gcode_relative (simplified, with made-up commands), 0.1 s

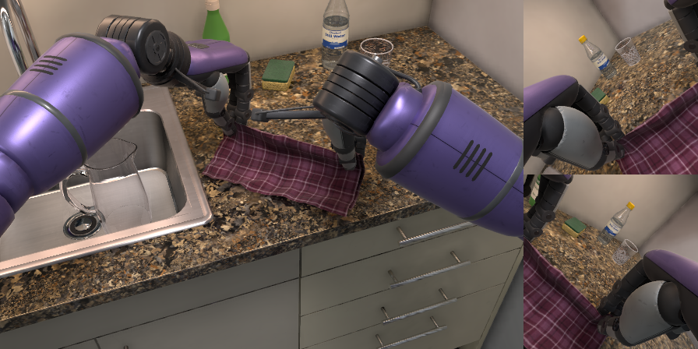R 827 -95 69, 14 -11 -98, 88 -45 18, 0, tips 25 69 218, 42 89 220, 11 92 219, -18 75 98, -39 73 89. L 987 104 69, 13 -11 -99, -73 66 -17, 0, tips 27 -70 219, 42 -90 220, 12 -92 221, -18 -75 98, -39 -74 89. Camera 113 202 713, 73 -13 -67, -21 -98 -4

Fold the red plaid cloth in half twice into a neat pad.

T1 G91 G1 X7.1 Y-5.7 Z-7.1
T2 G91 G1 X7.2 Y-5.4 Z-7.5 A0.0 B0.0 C0.0 S0.2
